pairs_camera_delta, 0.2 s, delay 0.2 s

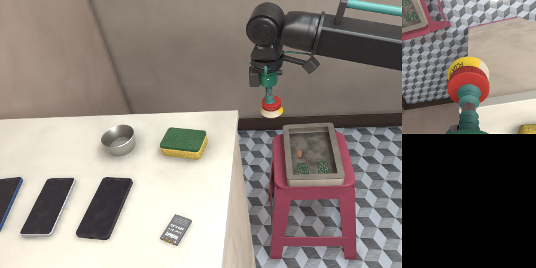R 157 -74 887, 16 73 67, -11 68 -72, 0. Camera 1583, -16 -73 -66

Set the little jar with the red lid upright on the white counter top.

position x=-66 y=+11 z=-61 rotation rx=-1.7 ry=-7.0 rz=-6.7
